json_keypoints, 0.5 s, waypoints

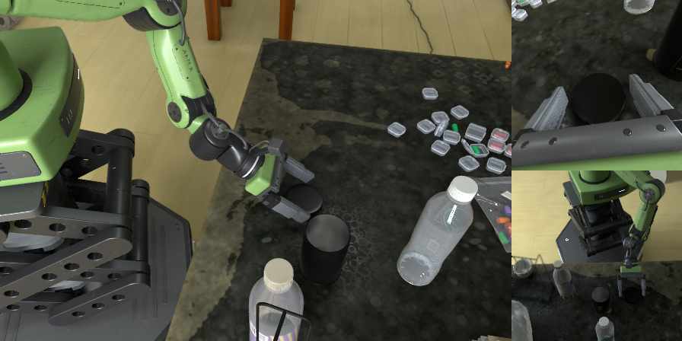R 509 -17 26, 77 -28 -57, -34 -94 0, 94. Camera 322 -511 686, 12 65 -75, 98 -18 0
{"arm": {"points": [416.1, 16.7, 94.9, 528.0, 36.7, 26.2, 489.1, -70.4, 26.1]}}

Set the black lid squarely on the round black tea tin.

{"arm": {"points": [416.8, 17.1, 91.8, 523.9, 24.2, 23.1, 494.7, -56.7, 23.0]}}
